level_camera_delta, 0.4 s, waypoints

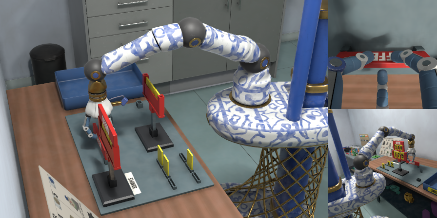R -222 955 1336, 0 100 0, -17 0 -99, 31, tips 0 -23 146, 20 12 147, -20 11 146. Base. Camera 1833, 0 54 84, 100 0 0

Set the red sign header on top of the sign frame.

R500517501500500500487t500507500i493496500m506497500
